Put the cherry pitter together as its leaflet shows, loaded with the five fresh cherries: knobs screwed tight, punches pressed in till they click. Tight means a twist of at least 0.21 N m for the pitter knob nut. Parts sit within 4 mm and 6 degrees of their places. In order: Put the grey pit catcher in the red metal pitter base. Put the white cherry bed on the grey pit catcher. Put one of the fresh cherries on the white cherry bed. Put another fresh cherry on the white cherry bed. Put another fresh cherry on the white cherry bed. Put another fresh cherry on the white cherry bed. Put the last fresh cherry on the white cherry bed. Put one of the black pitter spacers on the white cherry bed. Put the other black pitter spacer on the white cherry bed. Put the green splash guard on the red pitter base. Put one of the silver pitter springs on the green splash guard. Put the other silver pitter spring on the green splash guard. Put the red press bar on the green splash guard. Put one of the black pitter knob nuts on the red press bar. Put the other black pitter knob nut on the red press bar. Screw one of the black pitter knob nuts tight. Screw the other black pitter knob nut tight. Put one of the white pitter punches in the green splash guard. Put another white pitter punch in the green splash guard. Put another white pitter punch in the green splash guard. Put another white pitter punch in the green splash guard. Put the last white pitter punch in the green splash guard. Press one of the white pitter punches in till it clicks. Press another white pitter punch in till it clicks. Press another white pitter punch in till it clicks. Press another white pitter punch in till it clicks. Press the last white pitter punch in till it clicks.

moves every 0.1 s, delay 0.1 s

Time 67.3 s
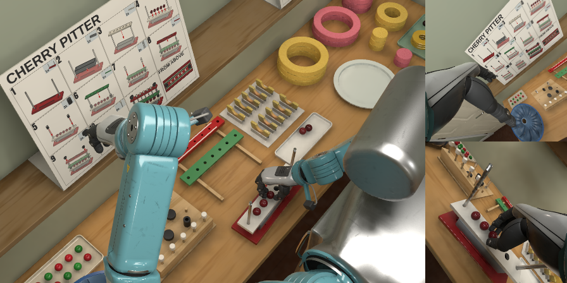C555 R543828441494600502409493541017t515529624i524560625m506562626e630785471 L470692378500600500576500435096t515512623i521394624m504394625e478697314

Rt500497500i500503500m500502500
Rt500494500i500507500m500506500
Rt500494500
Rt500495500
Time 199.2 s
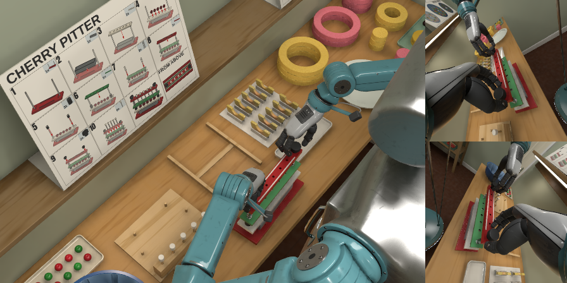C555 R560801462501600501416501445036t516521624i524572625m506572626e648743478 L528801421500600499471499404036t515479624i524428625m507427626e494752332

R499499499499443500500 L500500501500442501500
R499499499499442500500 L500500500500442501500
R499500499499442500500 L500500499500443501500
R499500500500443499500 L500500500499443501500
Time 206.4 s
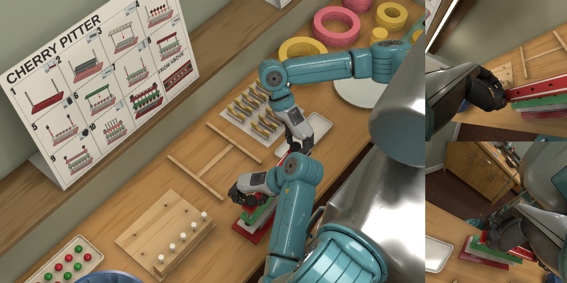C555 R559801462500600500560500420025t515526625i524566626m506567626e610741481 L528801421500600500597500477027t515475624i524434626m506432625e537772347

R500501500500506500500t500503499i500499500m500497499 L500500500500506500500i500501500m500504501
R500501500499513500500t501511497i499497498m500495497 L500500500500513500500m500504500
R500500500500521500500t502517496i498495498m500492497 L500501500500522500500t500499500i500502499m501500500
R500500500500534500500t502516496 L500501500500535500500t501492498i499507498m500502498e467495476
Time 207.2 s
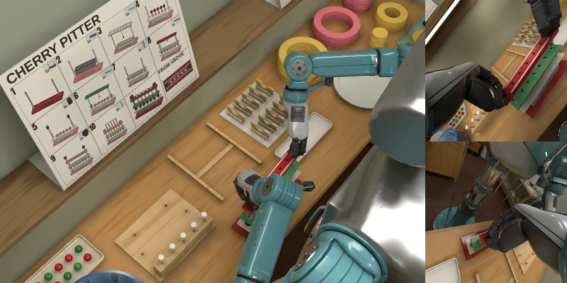C555 R559801462500600501484501401022t515528624i524564625m507565625e626743482 L528801421499600500549500413022t515473624i525436626m506436625e518768334

R500500500500555501500t502519494i499491497 L500500500500557499500t502483495m500508497
R500500500499554501500m500490496 L500500499500556499500
R500501500499552501500e536501488 L500500499500555499500
R500500499499551501500e530518474 L500500499500554499500i498512496
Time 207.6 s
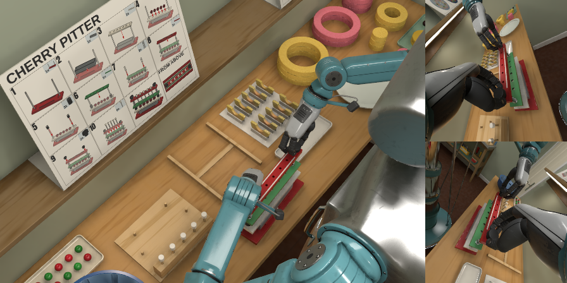C555 R559801462500600500419500442021t515528624i525564625m506565626e645741481 L528801421499600500470500405022t515473624i524436626m507436625e497754331

R500500500500552500500e523530464 L500500499499554499500e483475531
R500500500500553500500 L499500500499554500500
R500500500500554500500 L499500500499556500500
R500500500500555500500 L499500500500557500500
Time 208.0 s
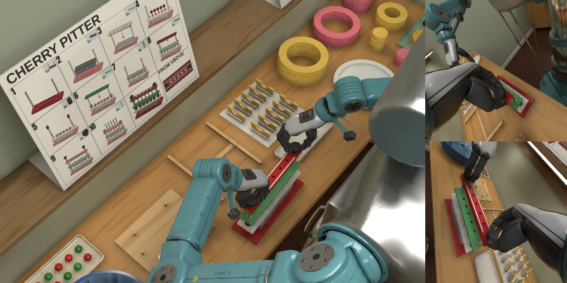C555 R559801462500600500401500512021t515528624i525564625m506565626e655751468 L528801421499600500412500453021t515473624i525437626m507436625e488744343

R500500501500556500500 L499500500500557500500
R500500500500549499500 L499499500499549500500
R500500500500535499500 L499499500499536500500
R500500500501520499500 L500499500499521501500t502486497i498510497m499506498
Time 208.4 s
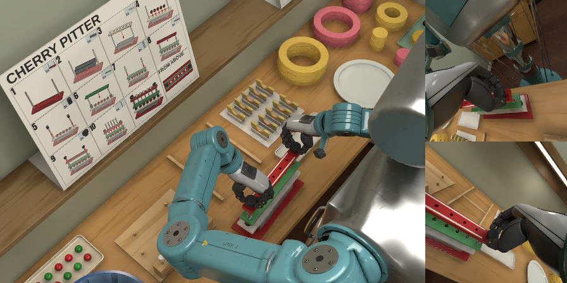C555 R559801462499600499434500575021t515528624i525564625m506565626e649767445 L528801421501600500403501526021t515473624i525437626m507436625e493739362

R500500500501509499500 L500499500500509501500t502488497i498509497m499505498
Lt502486497i498510497m499506498
R500499500500500500500 Lt502488497i498509497m500504498
Lt502487497i498510497m500505498
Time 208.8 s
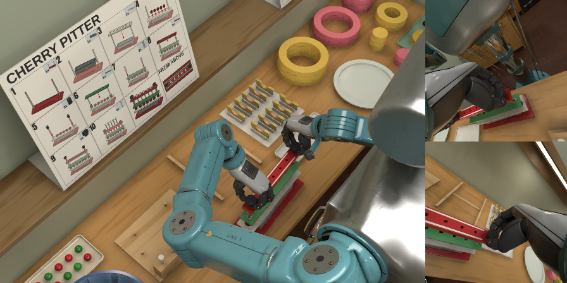C555 R559801462500600500444500583021t515528624i525564625m506565626e644770439 L528801421500600500407500538022t515473624i524436626m506436625e495738367

Rt502514496i498494498m500492497 Lt501489497i499508497m500504498
R501500500500499500500t500505499i499498499m500497499 Lt500496499i500503499m500502499
R500500500500498500500t500499500i500501500m500501500 L499500500500499500500t500501500i500499500m500499500
R500500500500497500500t500499500m500501500 L500500500500497500500i500499500m500499500
R500500500500494500500t500498500i500501500m500502500 L500500500500493500500t500502500i500498500m500498500
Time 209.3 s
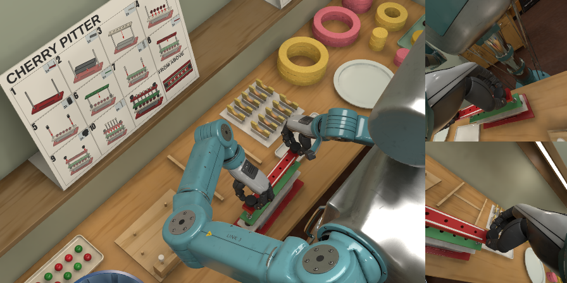C555 R559801462500600500442500582024t515527624i525565625m507566626e645770440 L528801421500600500407500537024t515474624i525435626m506435625e495738367

R500500500500484500500t500498500i500502500m500502500 L500500500500483500500t500503500i500498500m500498500
R500500500500472500500t500495500i500506500m500507500 L500500500500471500500t500506500i499493500m500494500
R500500500500459500500 L500500500500458500500t500504500e485507462
R500500500500450500500t500497500m500504500 L500500500500449500500t500502500
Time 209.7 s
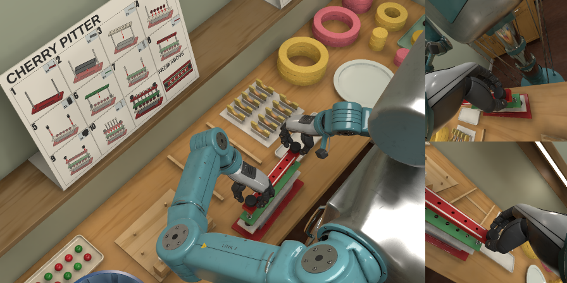C555 R559801462500600500421500561032t515523624i525569625m507571626e649766446 L528801422500600500400500506033t515478624i524430626m506431625e493740361

R500500500499446500500i499502500 L500500500500445500500
R500500500499446500500 L500500499500444499500
R501499501499447500500 L501500499501445499500e506518457
R501499501499448500500e482474532 L501499500501446500500e518527463
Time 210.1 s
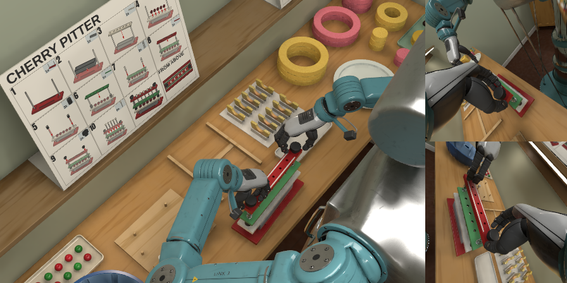C555 R559801462501600501401501489036t515521624i524572625m507573626e655750469 L528801421500600499425499434036t515479624i524427626m506428625e488743342

R500499501499447500500 L500500500501445500500i500501499
R499500500498446500500 L500500500501444500500
R499499500498445500500 L500500501501443501500
R499499499499445500500 L499500501500443501500
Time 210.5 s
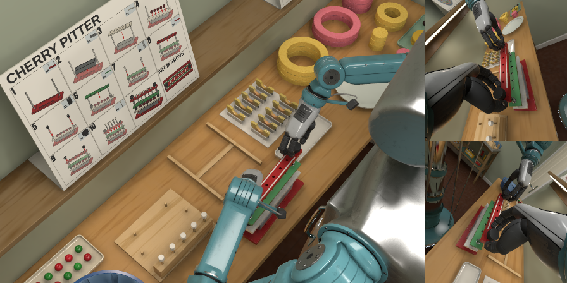C555 R559801462500600501436501424036t515521624i524572625m507573626e644743479 L528801421501600500495500400036t515479624i524428625m506428625e498755330

R499499499500444500500 L499500500500443501500
R500500499500444500500 L500500500500443501500
R500500499500445499500 L500500500499442501500e555520531
R500500500500447499500 L501500499499444501500
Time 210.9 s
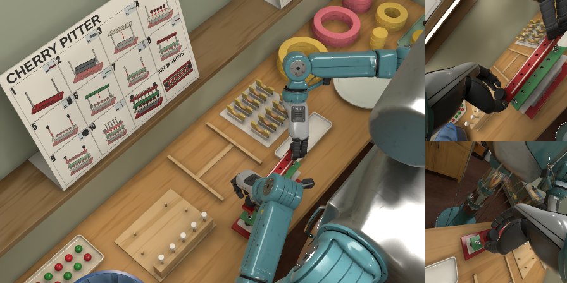C555 R559801462499600500510500400036t515521624i524572625m507573626e625744481 L528801422501600501569500428036t515479624i524428625m506428625e520769334

R499499500500457499500 L501500499499456501500
R499499500500470499500e475490501 L502501499499470501500
R499500499501484499500 L501500500499484501500
R500500500 L501500500
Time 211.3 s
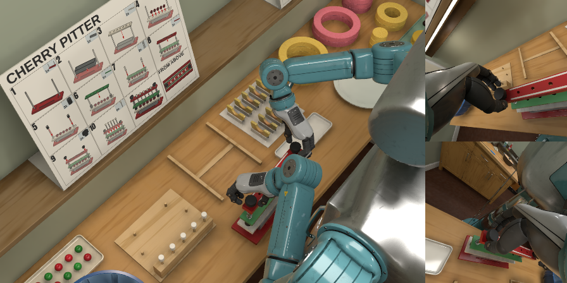C555 R559801462500600499560500420036t515521624i524572625m507573626e611742481 L528801421500600501597500477036t515479624i524428625m506428625e537772345

R500500500500499500500
hold
hold
R500500499500501500500t500506500i500496500m500494499 Lt500495500i500503500m500505500
L500500500500501500500
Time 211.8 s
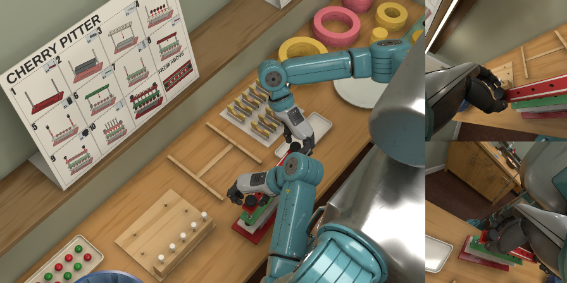C555 R559801462500600500562500421036t515521624i524572625m507573626e609741481 L528801421500600500598500479036t515479624i524428625m506428625e538772347

R500500500500502500500m500494500 L500500500500502500500i500504500
R500501500500502500500t499500500i500496500m500495500 L500500500500503500500t500496500i500503500m500505500
R500501500500504500500t500499500i500496500m500495500 L500500500500504500500t500501500i500503500m500505500
R500500500500507500500i500496500m500495500 L500500500500507500500i500503500
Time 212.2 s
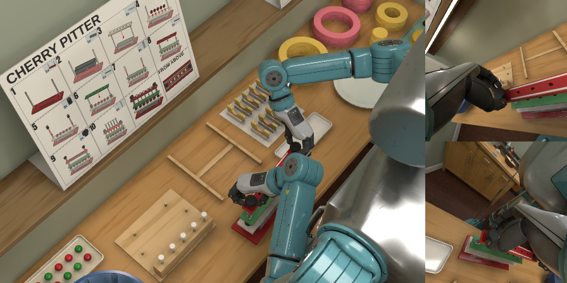C555 R559801462500600500560500420027t515526625i524568625m507566625e610741481 L528801421500600500597500476027t515475624i524432625m506433625e537772346

R500500500500515500500i500496500m500500499 L500500500500516500500i500503501m501500500
R500500501500524500500i500496500m500501499 L500501500500526500500i500504501e475498482
R500501501500536500500t500506499i499499500m500496499 L500501501500539500500t500499500i500499500m500501500
R500501500500545500500t501511498i499497499m499493499 L501500501500550499500t501493499i500502499m500504499
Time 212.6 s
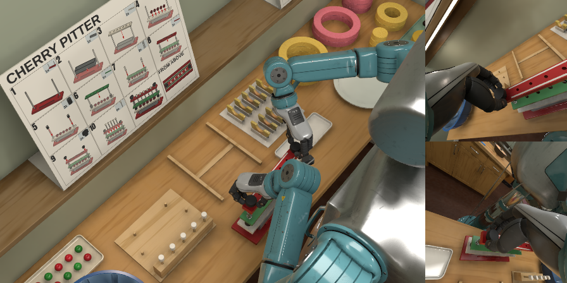C555 R559801462500600500542500409026t515524625i524564625m507566625e614742482 L528801421500600500589500455026t515476624i524435626m507435626e532772342

R499500500500550500500t501515496i499495498m499491497e544499503 L501500500500555499500t501488498i499504498m499507498e446481471
R499500500500552500500t501514496i499494498m499491497 L501500500500557499500t501485497i499506498m500508497
R500500501500552501500t501515496i499494498m500491497 L500500500500557499500t500487497i499506498
R500500501500552501500 L500500500500556499500t500487496i499507498m500509496
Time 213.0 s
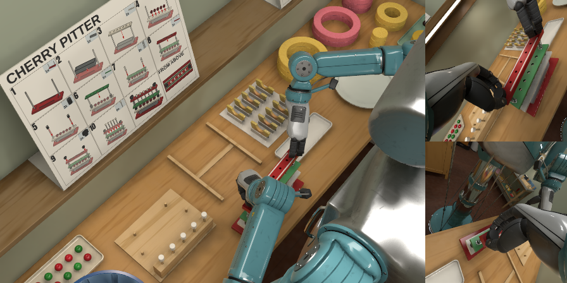C555 R559801462501600500474501404022t516527624i524564625m506564625e631742483 L528801421499600499533500406023t516473624i524435625m506436626e511764331

R500500501500552501500 L501500500500556499500
R500500501500551500500 L500500500500556499500m500509497
R500500501500550501500e530508484 L500500500500555499500t500487497
R500500501500550501500 L500500500500554499500
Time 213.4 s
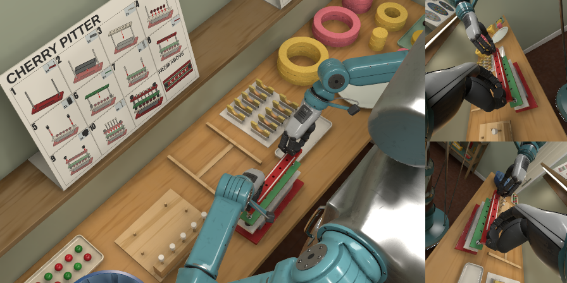C555 R559801462501600500415501447022t515527624i524564625m507565626e648740481 L528801421499600500454499411022t515473624i524435625m506436625e492750333

R501500500500551500500e517529467 L500500500499555499500
R500500500500552500500 L500500500499557500500
R500500501500552500500 L500500500499557500500
R501500501500551500500 L500500499500555500500
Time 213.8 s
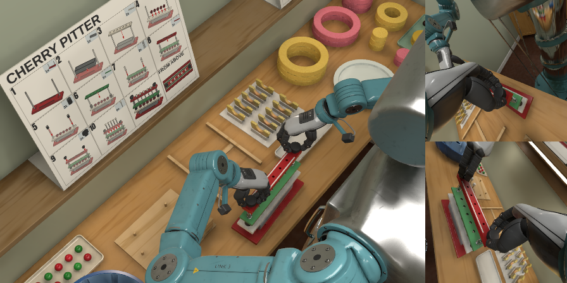C555 R559801461500600500401500517022t515527624i524564625m507565626e655751468 L528801422500600500404500471022t516473624i524435625m507436626e489742349

R501500501500541500500 L500499500500544500500
R501500500501528499500t501512497i499495498 L500499500500530500500
R501500500501515499500t500510498i499496499m499491497 L500499500500516500500t500489497i499505499
Rt500512497i499495499m499491496 Lt499491498i500504499m499507497
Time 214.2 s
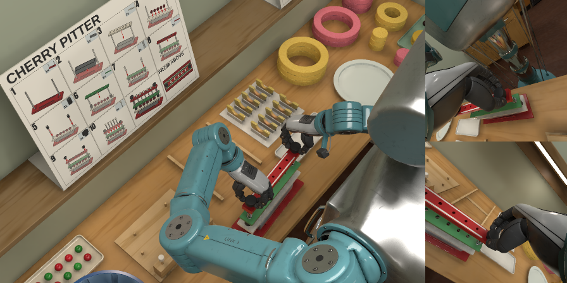C555 R559801462499600500428500569022t515527624i524564625m507565626e650764451 L528801421501600500406501533022t516473624i524435625m507436626e495738366

Rt501513497i499494499m499490496
Rt501514496
Li499504499
Rt500508498i499497499m500494498 Lt500495499i499502500m500504499
Rt500501500i500499500m500499500 Lt500499500i500501500m500501500
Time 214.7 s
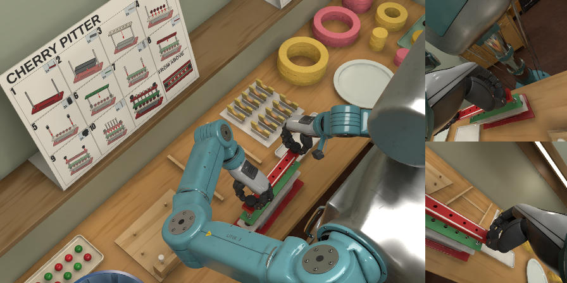C555 R559801462499600500431499573022t515527624i524564625m506565626e649765449 L528801421501600500407500538023t515474624i524435625m506436626e495738367

R501500500500498499500t500499500i500501500m500501500 L500500500500498501500t500501500i500499500m500499500
R501500500500495499500t500498500i500502500m500501500 L500500500500496501500t500502500i500498500m500498500
R501500500500489500500t500498500i500502500m500502500 L500500500500489500500t500502500i500498500m500498500
R500500500500479500500t500497500i500502500m500502500 L500500500500478500500t500503500i500497500m500498500
R500500500500468500500t500495500i499506500m500507499 L500500500500466500500t500504500i500495500m500493499
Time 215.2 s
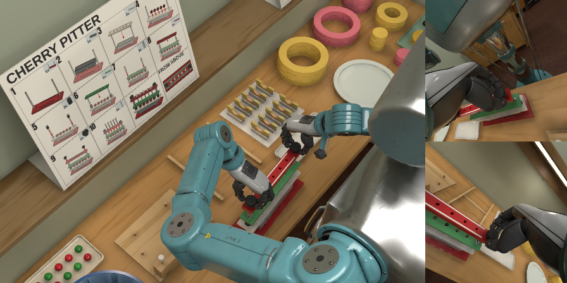C555 R559801462499600500426499568027t515525624i524566626m506567626e650764451 L528801421500600500405500531027t515476624i524433626m506433626e494739365

R500501500500458499500t500497500i499506500m500505499 L500500500500455500500t500503500m500494499
R500501499499451499500 L500501500500447499500
R500500499499448500500i500501500 L500500500500444499500m501499500
R500499501499448501500 L500500500501444499500
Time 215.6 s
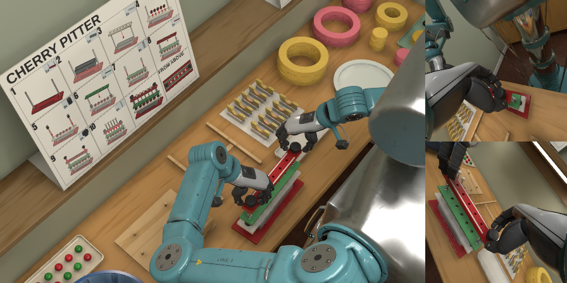C555 R559801462501600501402501517036t515522624i524572626m506572625e655751467 L528801421499600499405499470036t515479624i524428626m506428625e490743349

R500499502499450500500 L501500499501445500500e509519460
R500500501499450500500 L501499499501446500500
R500500500499449500500 L501499500501445500500e531534475
R499499500499448500500 L500500501501444500500
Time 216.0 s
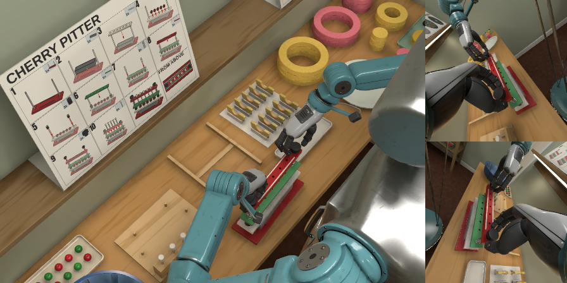C555 R559801462501600501415501447036t515521624i524572626m506573625e648740480 L528801421500600499455499411036t515479624i524428626m507428625e492750333

R499499499499448500500 L499501501500443500500
R500499499499448500500 L499500501500443501500
R500500499499447500500 L500500500500443501500
R500500500500447499500 L500500500500442501500e556523526
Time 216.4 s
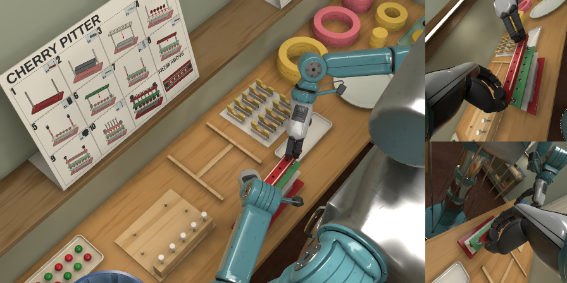C555 R559801462499600500473500404036t515521624i524572626m506573625e632742483 L528801422501600500533499406036t515479624i524428626m507428625e511765330

R499500500501448499500 L500500499499442501500
R499499500501453499500 L501500499499448501500
R500499500500464499500 L502500499499462501500
R500500500500477499500 L502500500499476501500
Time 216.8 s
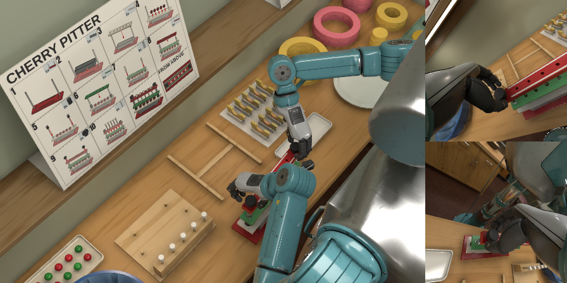C555 R559801462499600500544500410036t515521624i524572626m506573625e614741482 L528801421501600501591499458036t515479624i524428626m507428625e533772342

L501500500499489501500
R500500500501497500500
hold
R500500500500500500500
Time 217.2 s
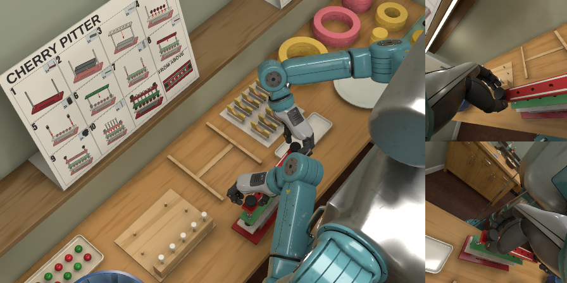C555 R559801462500600500561500421036t515521624i524572626m506573625e609741481 L528801421500600500598500479036t515479624i524428626m507428625e539772346

hold
Rt500502500i500497500m500498500 Lt500498500i500502500m500502500
Rt500505500i500494500m500495500 Lt500494500i500506500m500505500
R500500499500501500500t500505500i500494500 Lm500505500
